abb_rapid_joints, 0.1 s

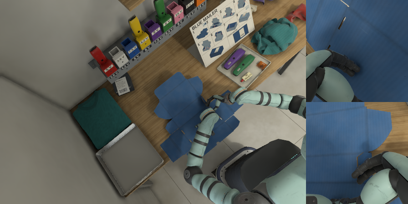R joints 39 20 -35 99 57 -79 109, 501 26 83, -10 77 -63, 91 -19 -37, 38, tips 13 14 104, 18 65 105, 3 64 106. L joints 47 27 -45 98 75 -114 5, 474 115 36, 22 56 -80, -16 83 54, 64, tips 13 -1 104, 17 -76 106, 3 -78 105. Torso joints 259. Base. Camera 245 323 1268, 38 -5 -92, -56 -81 -19
T_ROB_R: MoveAbsJ [38.6,20.2,-35.2,98.7,56.6,-78.5,109.4], vmax, fine, tool0;
T_ROB_R: g_MoveTo 37.6;
T_ROB_R: Set_thumb [12.8,14.3,104.4];
T_ROB_R: Set_index [17.9,64.7,105.2];
T_ROB_R: Set_middle [3.2,64.4,105.5];
T_ROB_L: MoveAbsJ [46.7,27.3,-44.6,97.8,74.7,-114.1,4.9], vmax, fine, tool0;
T_ROB_L: g_MoveTo 63.9;
T_ROB_L: Set_thumb [12.8,-0.6,104.3];
T_ROB_L: Set_index [17.5,-76.0,105.6];
T_ROB_L: Set_middle [3.5,-78.1,104.9];
Set_torso [259.2];
Set_base [0.0,0.0,0.0];

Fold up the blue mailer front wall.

T_ROB_R: MoveAbsJ [33.3,25.5,-36.4,108.2,54.7,-74.0,100.3], vmax, fine, tool0;
T_ROB_R: g_MoveTo 40.8;
T_ROB_R: Set_thumb [12.8,12.3,104.4];
T_ROB_R: Set_index [17.9,64.8,105.1];
T_ROB_R: Set_middle [3.2,66.3,105.5];
T_ROB_L: MoveAbsJ [47.7,27.2,-45.1,97.9,75.9,-116.0,6.7], vmax, fine, tool0;
T_ROB_L: g_MoveTo 80.6;
T_ROB_L: Set_thumb [12.9,-0.7,104.2];
T_ROB_L: Set_index [20.6,-110.1,92.2];
T_ROB_L: Set_middle [3.5,-78.9,105.5];
Set_base [-0.1,0.0,0.0];
